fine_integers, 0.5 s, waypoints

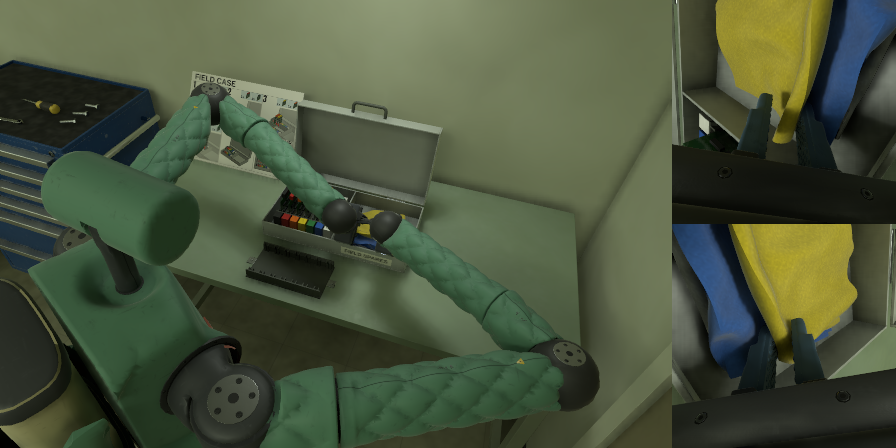R 754 -28 895, 56 31 -77, 70 32 64, 15. L 709 68 895, 60 23 -76, -69 -32 -65, 22. Base. Camera -61 -563 1835, 54 50 -68, 70 -71 3
75380,-2786,89471,14227,22682,8506,1491,70864,6834,89485,-21148,13688,-5421,2215,0,0,0

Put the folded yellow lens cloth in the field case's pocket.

69914,-5574,96395,14924,23880,6743,1490,65365,4191,96300,-22589,14560,-4479,2215,5,12,0
